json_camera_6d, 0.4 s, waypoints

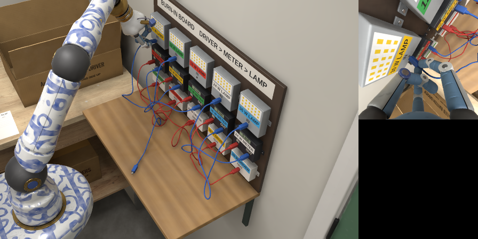R -108 -279 1446, 45 42 79, -72 69 4, 16, tips 0 28 99, 9 4 142, -9 4 143. Base. Camera 1053, 2 -73 -68
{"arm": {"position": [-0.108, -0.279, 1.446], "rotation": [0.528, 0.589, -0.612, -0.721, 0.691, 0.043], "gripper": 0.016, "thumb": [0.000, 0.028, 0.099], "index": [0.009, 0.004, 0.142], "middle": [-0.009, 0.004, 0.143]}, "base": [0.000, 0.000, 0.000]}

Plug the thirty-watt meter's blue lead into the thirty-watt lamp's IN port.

{"arm": {"position": [-0.095, -0.282, 1.451], "rotation": [0.529, 0.589, -0.611, -0.721, 0.692, 0.042], "gripper": 0.004, "thumb": [0.000, 0.027, 0.099], "index": [-0.002, 0.001, 0.136], "middle": [0.002, -0.001, 0.136]}, "base": [0.000, 0.000, 0.000]}
